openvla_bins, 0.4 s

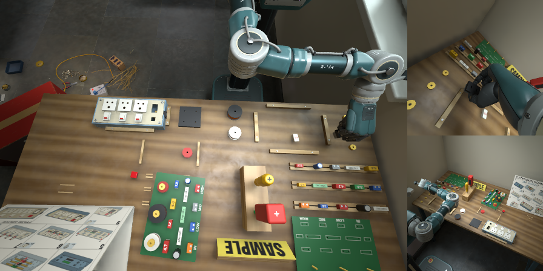R 460 -10 611, 0 34 94, 13 93 -33, 11, tips 15 29 124, 16 65 125, 7 45 63, -10 42 56, -22 41 51. Base. Camera 667, 1 -33 -95

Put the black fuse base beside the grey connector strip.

47 115 132 127 115 87 0 128 128 128 128 128 128 128 128 128 127 129 128 128 128 128 128 128 128
